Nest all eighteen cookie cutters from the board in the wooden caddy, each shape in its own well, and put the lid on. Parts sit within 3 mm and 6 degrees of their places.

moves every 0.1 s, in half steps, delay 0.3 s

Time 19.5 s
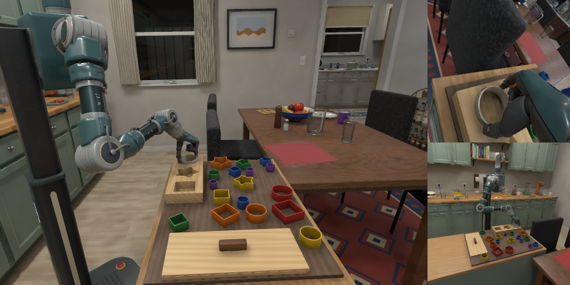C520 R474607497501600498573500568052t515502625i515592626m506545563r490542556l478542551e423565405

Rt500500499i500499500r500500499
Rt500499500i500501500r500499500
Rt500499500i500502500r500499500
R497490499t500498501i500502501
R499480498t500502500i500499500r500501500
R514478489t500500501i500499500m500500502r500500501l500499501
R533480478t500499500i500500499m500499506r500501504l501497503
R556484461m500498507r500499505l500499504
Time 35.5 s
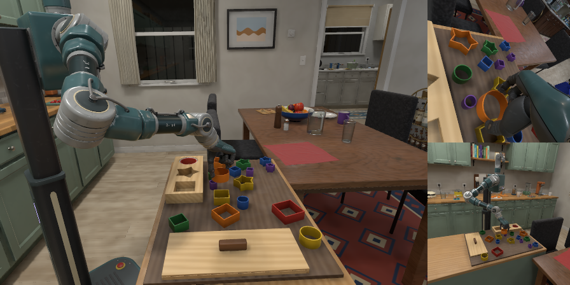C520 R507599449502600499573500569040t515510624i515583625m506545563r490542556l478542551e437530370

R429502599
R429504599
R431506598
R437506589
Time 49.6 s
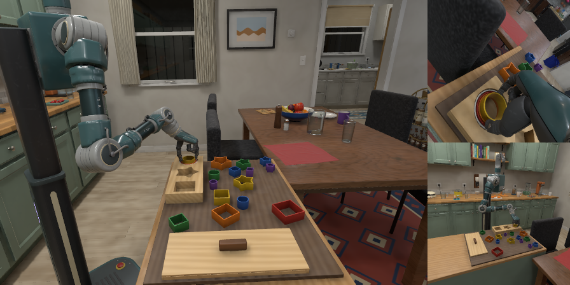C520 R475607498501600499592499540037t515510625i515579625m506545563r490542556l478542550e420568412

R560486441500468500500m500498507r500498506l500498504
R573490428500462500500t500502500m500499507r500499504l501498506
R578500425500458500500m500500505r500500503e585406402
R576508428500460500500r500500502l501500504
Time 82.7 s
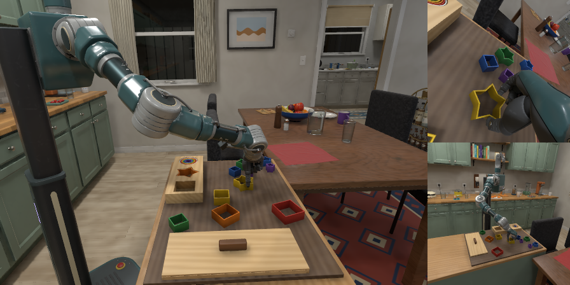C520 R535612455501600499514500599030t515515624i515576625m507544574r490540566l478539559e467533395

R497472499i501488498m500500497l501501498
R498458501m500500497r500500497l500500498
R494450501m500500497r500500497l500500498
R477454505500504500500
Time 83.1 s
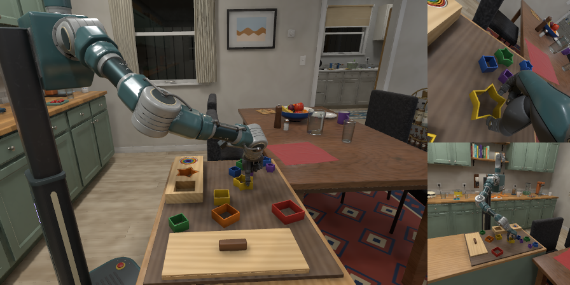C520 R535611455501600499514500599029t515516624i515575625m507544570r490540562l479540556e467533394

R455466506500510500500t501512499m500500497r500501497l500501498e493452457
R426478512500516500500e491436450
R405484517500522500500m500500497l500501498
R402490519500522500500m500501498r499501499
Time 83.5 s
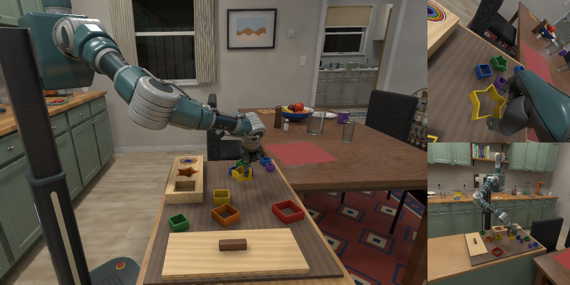C520 R532602455502600499516501599029t515516624i515575625m507544566r490540559l479540553e467526389

R411494519500520500500
R415498521501518502500e492472484
R410500524502518503500r500501499l500501499e454534470
R405500520501520502500e418578461
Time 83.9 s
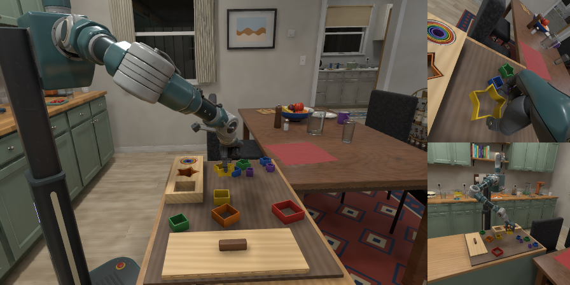C520 R514599459502600498530501595029t515516624i515575625m507544563r490542557l478541551e467509379

R406500515500522500500e403590467
R407504516500520500500
R415506518500518500500
R438506517499514498500
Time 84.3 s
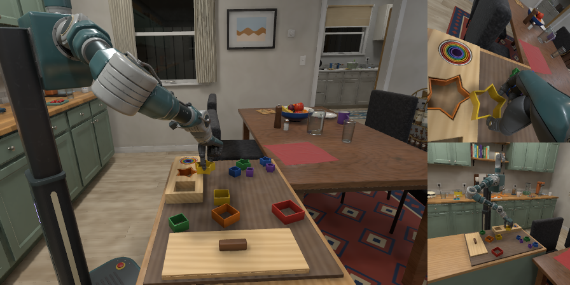C520 R495599464501600499543500590029t515516624i515575625m507545563r490542556l478542551e458514374

R460506510499510498500
hold
R494502501
hold
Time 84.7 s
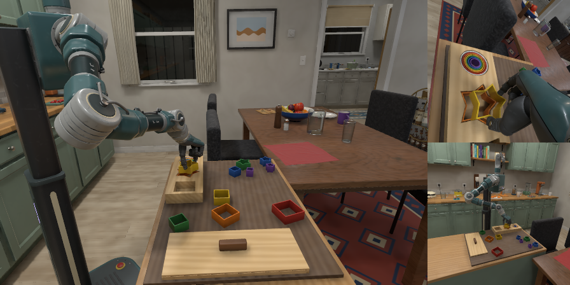C520 R479600467502600499554500584029t515516624i515575625m507545563r490542556l478542551e438531371

hold
hold
hold
hold
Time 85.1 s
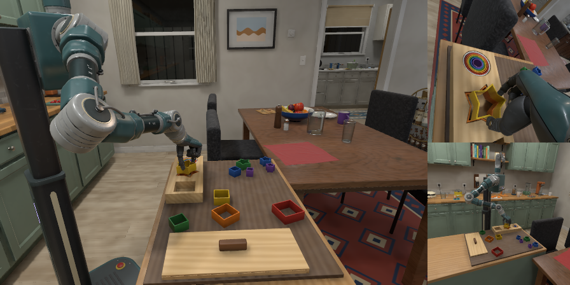C520 R478601467502600499555500584029t515516624i515575625m507545563r490542556l478542551e435533372

R499500503
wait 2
R499500503502500503500
R503500505503500505500
R504502502
R501504502
R498506501
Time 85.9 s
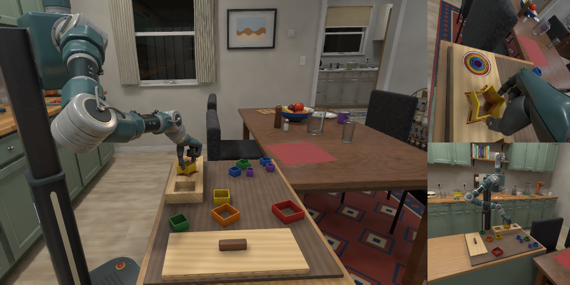C520 R478601467500600500555500584029t515516624i515575625m507545563r490542556l478542551e436533372

R497508502
R497514502
R498520501
R498520501
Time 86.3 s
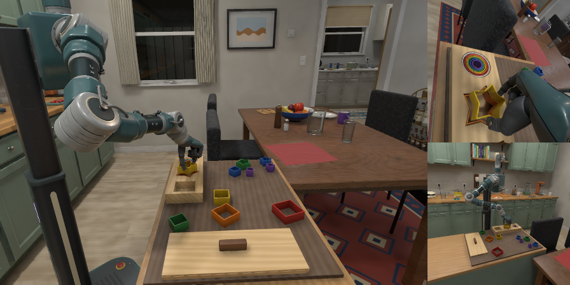C520 R478602468499600501555500584029t515516624i515575625m507545563r490542556l478542551e437533372

R497518502
R497512502
hold
hold
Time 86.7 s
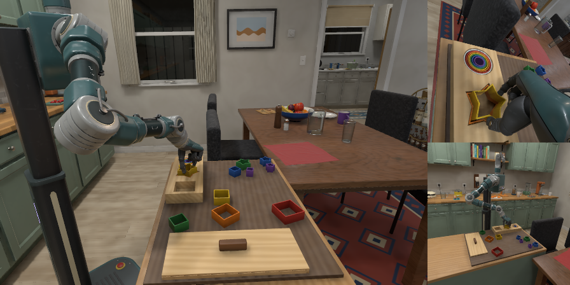C520 R478606468499600500555500584029t515516624i515575625m507545563r490542556l478542551e436535373

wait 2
Rt501509499i501491499
R498498501500498500500t500503500i500497500
Rt500499500i500501500
R498498501500500500500t500499500i500501500
R498492501t500498500i500502500
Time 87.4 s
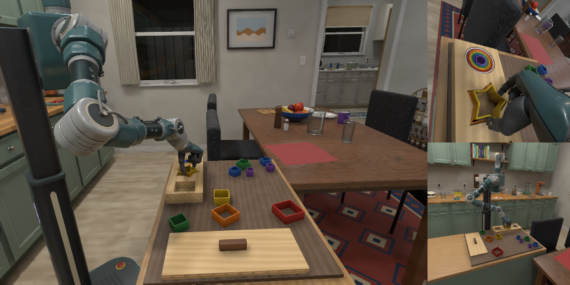C520 R478607468499600501555500584029t515516624i515575625m507545563r490542556l478542551e436536374

R501482502500502500500t500500499i500499500
R515480510500506500500t500498500i500501500
R532482518500512500500t500499500i500502500m500500502r500499502l500499501
R555484530499518498500m500499506r500497503l501497503
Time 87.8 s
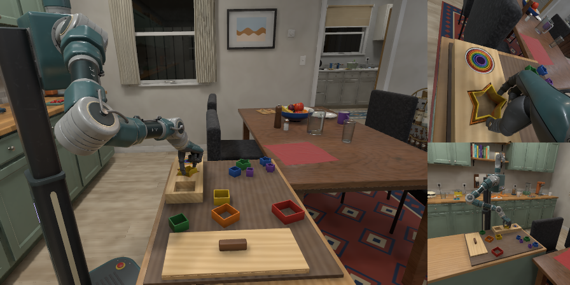C520 R478606468499600501554500584032t515514625i515577625m507545563r490542556l478542551e436535373

R577488538499524498500t500501500m500500506r500498506l500499504
R591494546499528498500m500500506r500499504l501498504
R597498549499532498500m500500505r500500503l501499505
R598498551499532498500m500499505r500500502l501499504
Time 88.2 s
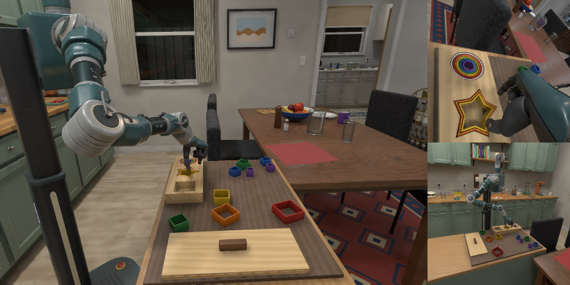C520 R485602471500600501561500579034t515513624i515579625m507544565r490541557l478541552e439539377

R597500549499532498500r500500502l500500504
R597504549499532498500r500500502l500500502
R596508547499532498500r500500502
R587510543499528498500r500500502
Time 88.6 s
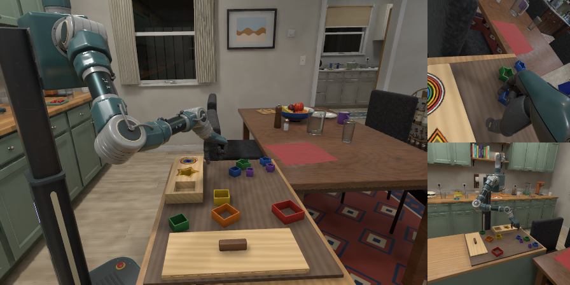C520 R506602481500600500578500563033t515513624i515579625m507544573r490540562l479539557e446550393

R574512537498524497500r500500502
R553512526498518497500
R534510517501512497500
R516504507
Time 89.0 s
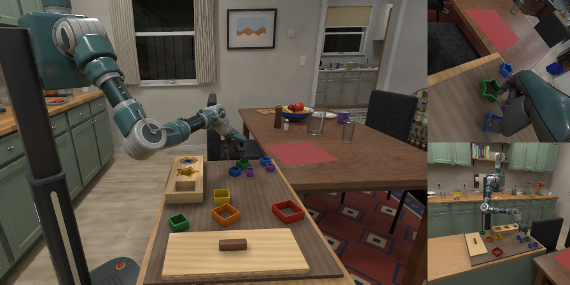C520 R527603491500600499590501544033t515514624i515579625m507543574r490540565l479539559e454557414

hold
hold
hold
hold
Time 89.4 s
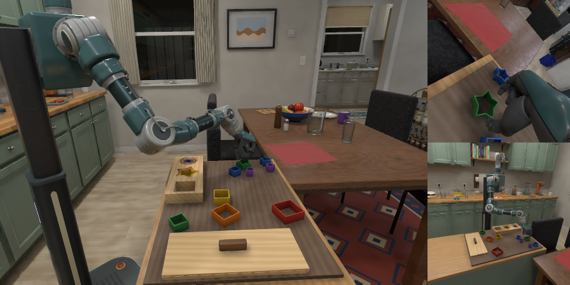C520 R536606495501600499594500535033t515514624i515579625m507543574r490540566l479539559e457558424

hold
hold
R496498498
hold
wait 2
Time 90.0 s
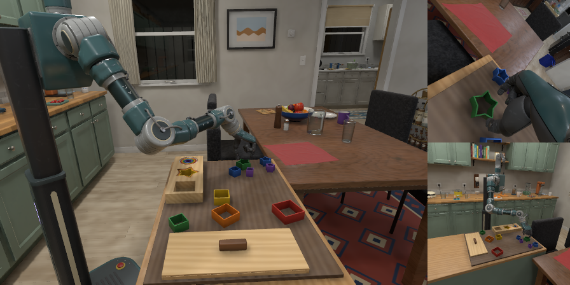C520 R536605495501600499594499535033t515514624i515579625m507543574r490540566l479539559e457558424

R500514500
R501530502500502500500
R499534503
R498524501t500503500i500497500
R497512499t500508500i500492500
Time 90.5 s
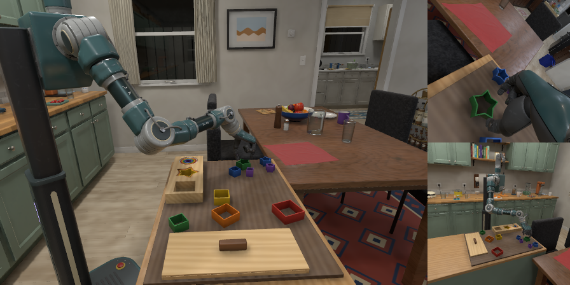C520 R536607494501600499594499535033t515514624i515579625m507543574r490540566l479539559e457558424

R497504499t500512500i500488500
Rt500504500i500495500
Rt501503499i501496499m500500499r500500499
Rt501507498i502492498m500500497r500500497l500500498
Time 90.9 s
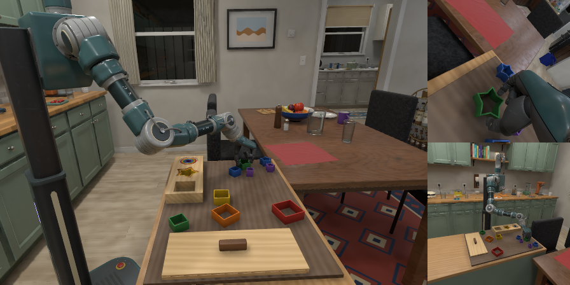C520 R537612495501600499594499534029t515516624i515576625m507543574r490540566l479539559e456559425

Rt501511498i502490498l501500497
Rm500500497r500500497
R497496499t501511498i501489498m500500497r500500497l501501497
R497486499m500500497r500500497
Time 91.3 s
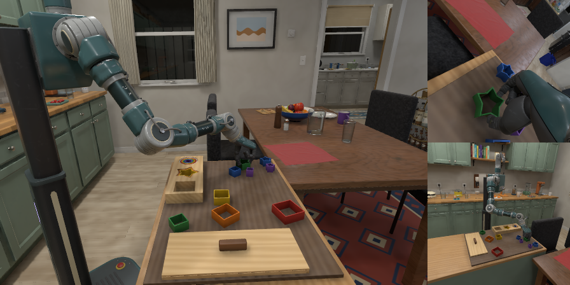C520 R537613495501600499594499534023t515520624i515572625m507543573r490540565l479539559e456559426

R497472499m500500497r500500497l500500498
R498456501m500500497r500500497l500500498
R495450499500498500500
R481456493500494500500m500500497r500501498l500501498
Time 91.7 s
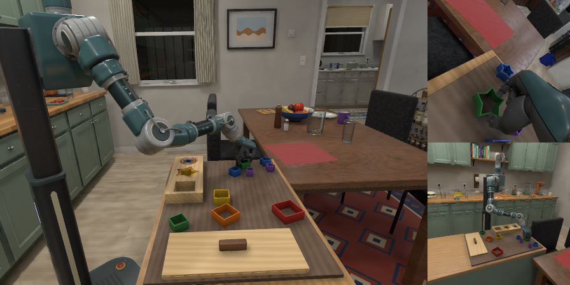C520 R537612495501600499594499534022t515521624i516572625m507543569r490540561l479540555e456559425

R461468482500488500500
R436478471500482500500
R418484461500476500500m500501498r499501499l500501499
R403490456500472500500e470476404
